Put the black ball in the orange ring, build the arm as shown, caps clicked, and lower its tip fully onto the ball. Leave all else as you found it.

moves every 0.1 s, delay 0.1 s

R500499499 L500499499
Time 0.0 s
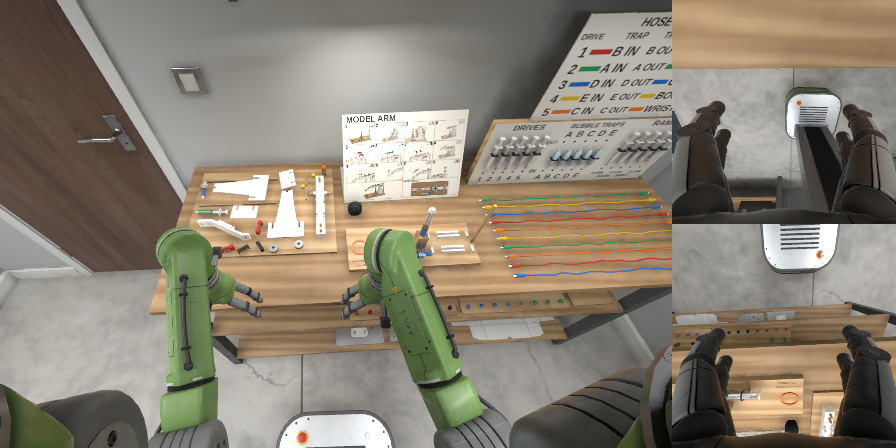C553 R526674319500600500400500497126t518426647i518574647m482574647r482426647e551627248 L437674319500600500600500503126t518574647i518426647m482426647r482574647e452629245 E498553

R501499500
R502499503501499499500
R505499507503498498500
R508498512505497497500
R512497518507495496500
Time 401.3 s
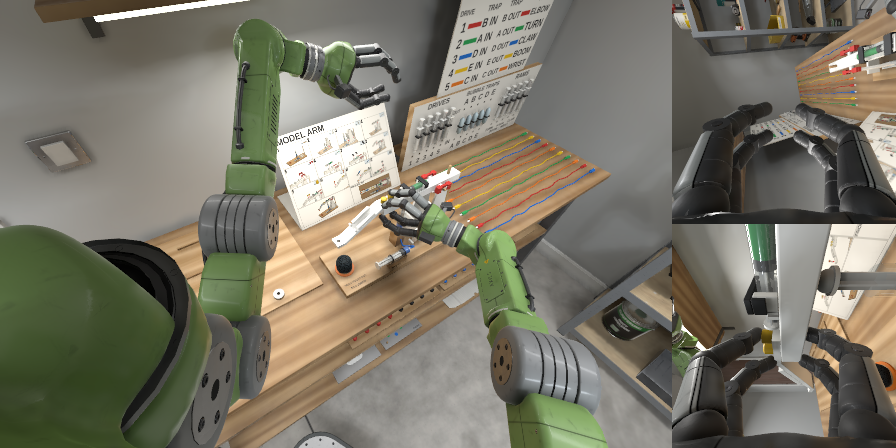C549 R534634383416501554502600501039t519471645i518526645m482525645r482483643e568605279 L527568407590534527464593503025t518520647i518479647m482480647r482520647e467583321 E529549

Ri500501500m500501500r500499500
Rt500499500i500501500m500501500r500499500
Rt500499500i500501500m500501500r500499500
Rt500498500i500501500m500501500r500498500
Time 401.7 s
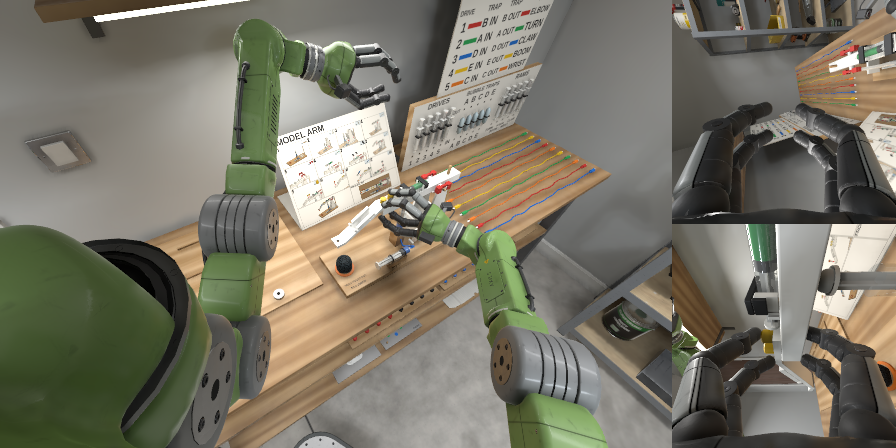C549 R534634383416501554502600501044t519468646i518529646m482528646r482481644e568605279 L527568407590534527464593503025t518520647i518479647m482480647r482520647e467583321 E529549

Rt500493500i500507500m500508500r500487501
Ri500508500m500509500r500485502
Rt500497501i500506501m500509501r500487503
R500499498t500501501m500504501r500492502
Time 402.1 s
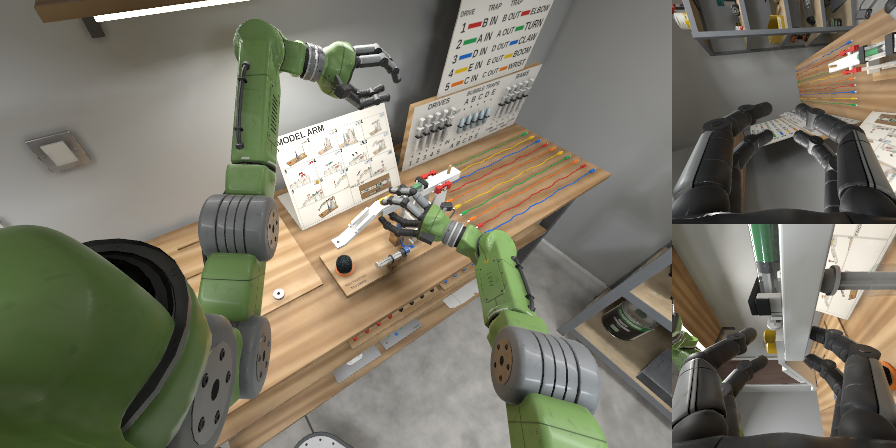C549 R534634383416501554502600501057t519462646i518535646m482535646r482470645e568605279 L527568407590534527464593503025t518520647i518479647m482480647r482520647e467583321 E529549

Rm500500501
hold
hold
R511499491r500499500 L487520501502499505500t500502500i500499500m500498500r500502500
R520499485 L472540503503498510500
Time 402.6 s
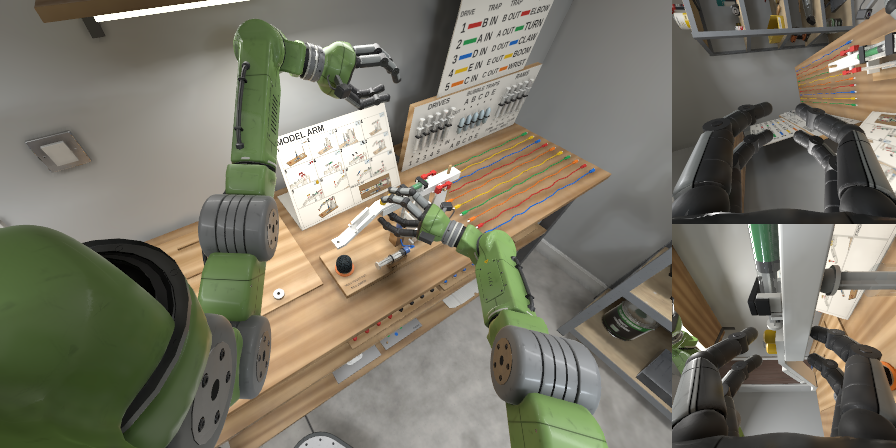C549 R534634383416501554502600501057t519464647i518537647m482537647r482465647e568605279 L527568407590534527464593503025t518520647i518479647m482480647r482520647e468583321 E529549

R520499484 L464546502503498511500m500499500
R515498488 L460541501503498511500
R510499491 L456538500503498511500
R506499494 L453536500502498511500
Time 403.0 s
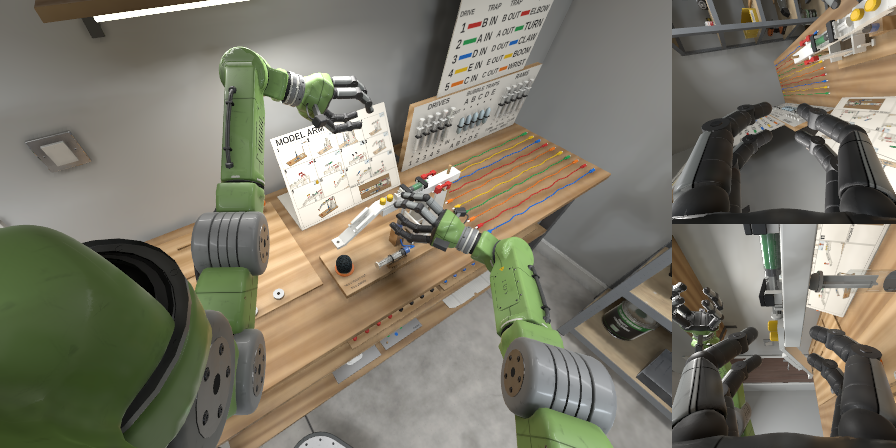C549 R542633378416501555502600501057t519464647i518537647m482536647r482464647e571606275 L512587409583546532450587506028t518522647i518478647m482478647r482522647e463590319 E529549

R503499497 L452534500502499510500
L451532500502499510500
R501499498 L450530500501499510500
L450529500501499510500
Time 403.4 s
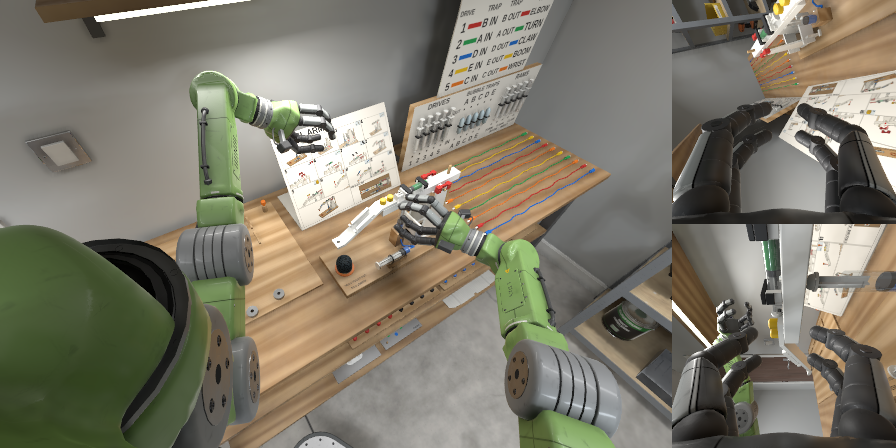C549 R544634377416501554502600501057t519464647i518537647m482536647r482464647e572606274 L491602410575556535438578507028t518522647i518478647m482478647r482522647e456595316 E529549

L450529500501499511500
L450529501501498512500
L451529503501498512500
L452531504502498513500
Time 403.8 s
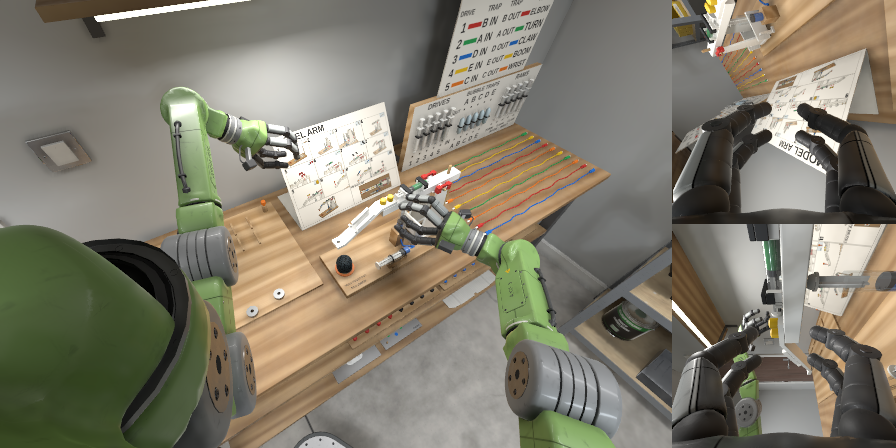C549 R544634377416501554502600501057t519464647i518537647m482536647r482464647e572606274 L468616410564567537426567507028t518522647i518478647m482478647r482522647e449597316 E529549

L454534507502498515500
L457535510501498516500
L464538515501497518500
L471542520502497521500
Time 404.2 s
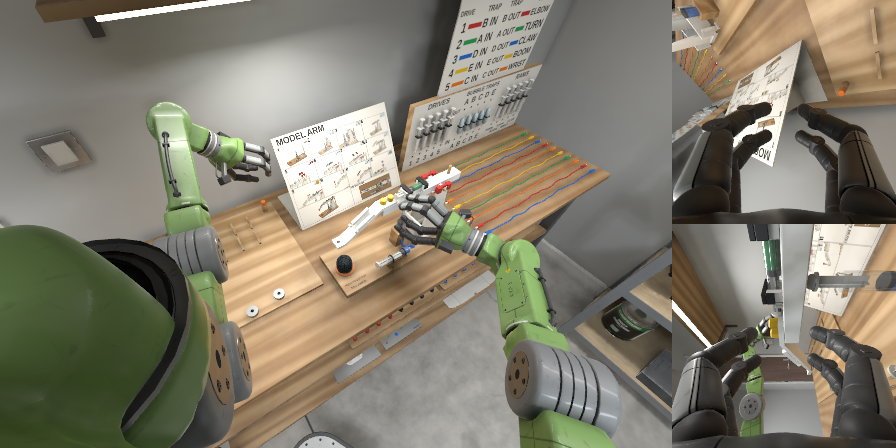C549 R544634377416501554502600501057t519464647i518537647m482536647r482464647e572606274 L448631414549578539414551507028t518522647i518478647m482478647r482522647e444600319 E529549

L484545526502497524500
L496545530501496525500
L505541531501496524500
L510534528502496520500
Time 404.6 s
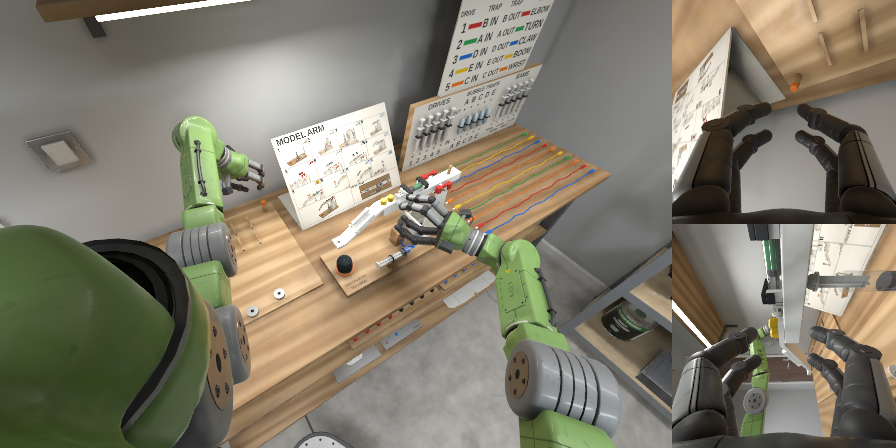C549 R544634377416501555502600501057t519464647i518537647m482536647r482464647e573606274 L438652425521589541402521504028t518522647i518478647m482478647r482522647e447605325 E529549

L509520517502497513500
L505507506502498507500
L503500501
L502500499
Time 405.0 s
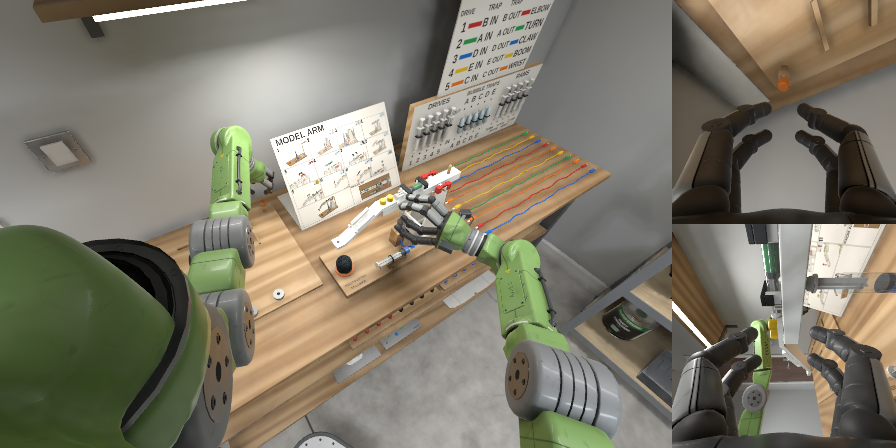C549 R544634377416501555502600501057t519464647i518537647m482536647r482464647e572606273 L440662433501591542400501500028t518522647i518478647m482478647r482522647e453605330 E529549

hold
hold
hold
hold
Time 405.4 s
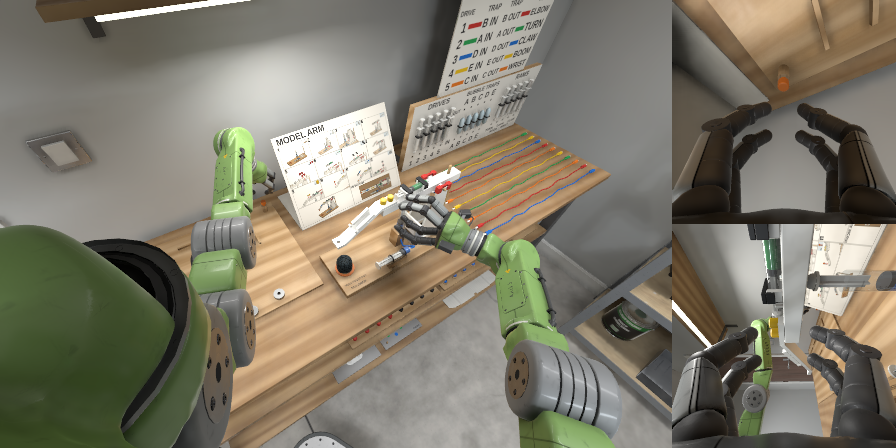C549 R544634377416501554502600501057t519464647i518537647m482536647r482464647e572606274 L440662434500591542400500500028t518522647i518478647m482478647r482522647e453606331 E529549

hold
L501498498
hold
L501498498
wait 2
L501510498
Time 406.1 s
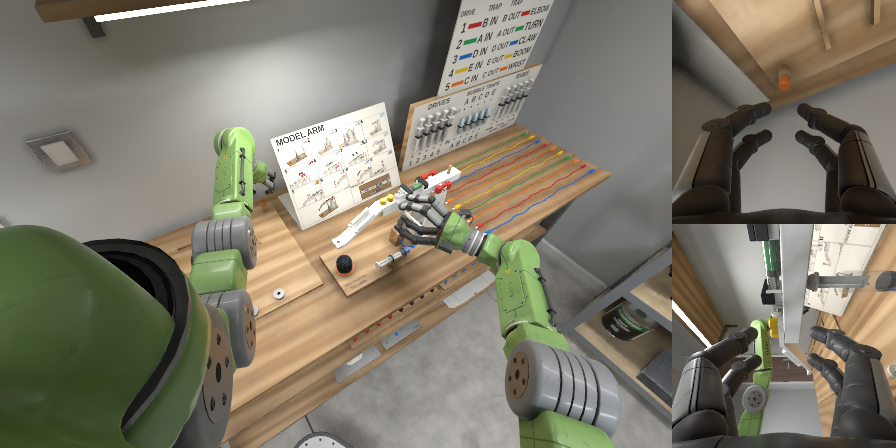C549 R544634377416501554502600501057t519464647i518537647m482536647r482464647e572606274 L440662434500591542400500500028t518522647i518478647m482478647r482522647e454606330 E529549

L500522498
L500525498
L500521498
L501513498
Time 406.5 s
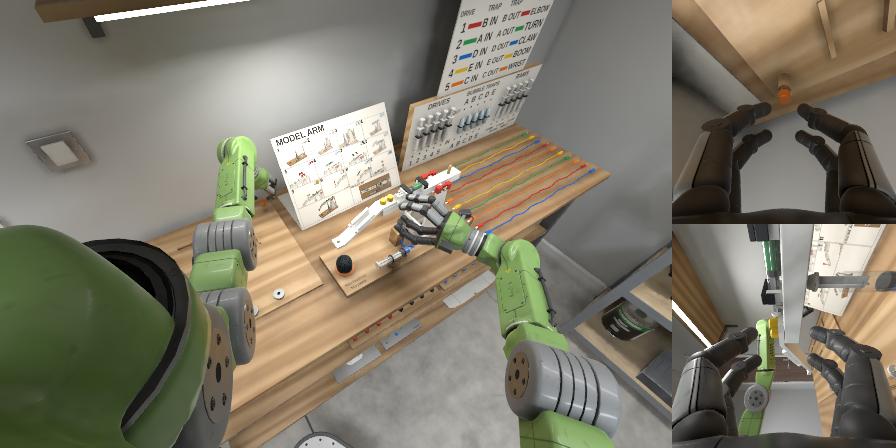C549 R544634377416501554502600501057t519464647i518537647m482536647r482464647e572606274 L440670434500591542400500500028t518522647i518478647m482478647r482522647e453608331 E529549

hold
hold
hold
Lt500494500i500506500m500506500r500494500
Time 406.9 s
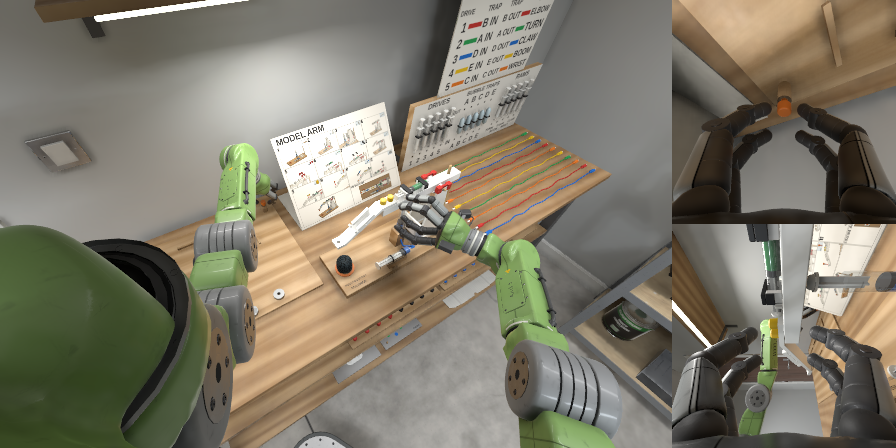C549 R544634377416501554502600501057t519464647i518537647m482536647r482464647e572606274 L440674434500591542400500500028t518522647i518478647m482478647r482522647e454609331 E529549

Lt500489500i500511500m500511500r500488500
Lt500496499i500506499m500505499r500495499
Lt500498500i500502500m500501500r500498500
Lt500499500i500501500m500504500r500496500
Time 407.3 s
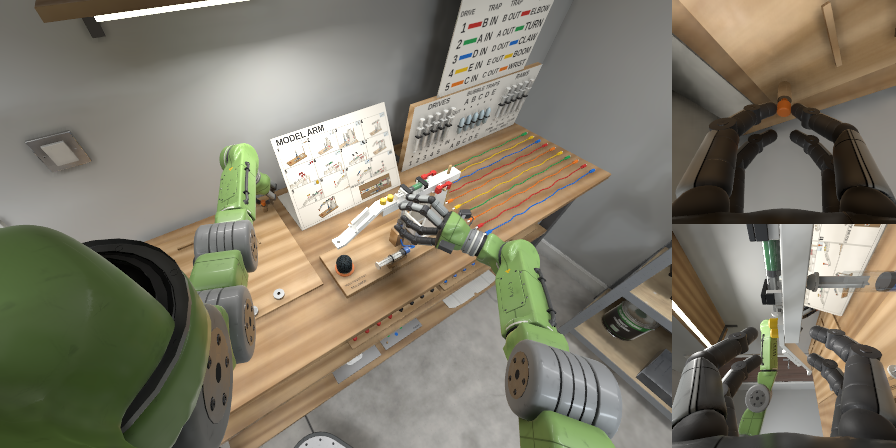C549 R544634377416501554502600501057t519464647i518537647m482536647r482464647e572606274 L440674434500591542400500500014t518515647i518485647m482486647r482514647e454609331 E529549

Lt500495499i500506499m500505499r500495499
Lt500493497i500510496m500509496r500491496
Lm500507497r500493497
Lt500493497i500510496m500505498r500494498
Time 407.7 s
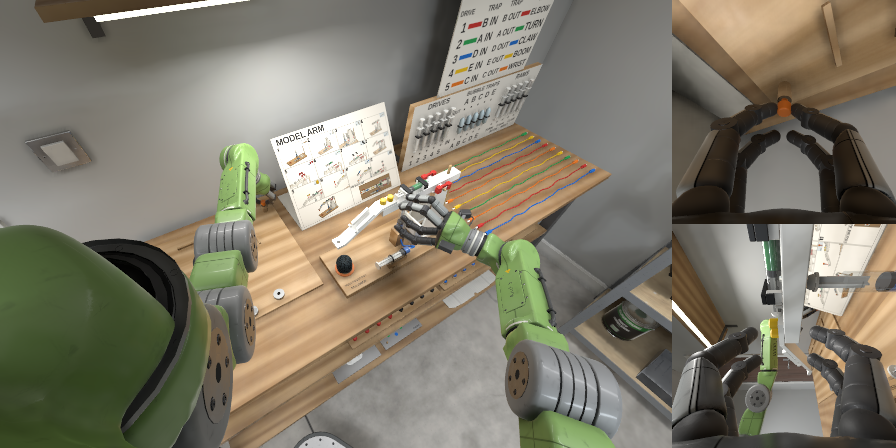C549 R544634377416501554502600501057t519464647i518537647m482536647r482464647e572606274 L440674434500591542400500500012t518514647i518486647m482490645r482510645e454609331 E529549

Li500509497
hold
Lt500493498r500498499
hold
